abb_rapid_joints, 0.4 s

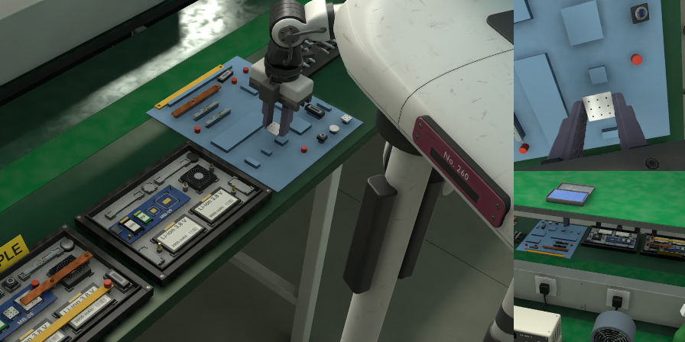R joints 60 99 -99 125 -88 77 -51, 638 10 55, 1 0 -100, -91 -42 -1, 29. Torso joints 578. Base. Camera -419 656 1040, 64 -38 -67, -44 -89 7
MoveAbsJ [59.9,98.9,-99.2,124.8,-88.4,77.1,-50.6], vmax, fine, tool0;
g_MoveTo 28.7;
Set_torso [578.3];
Set_base [0.0,0.0,0.0];

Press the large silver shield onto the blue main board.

MoveAbsJ [47.2,99.0,-97.8,127.6,-87.9,78.2,-35.1], vmax, fine, tool0;
g_MoveTo 0.0;
Set_torso [579.6];
Set_base [-0.1,0.0,0.0];
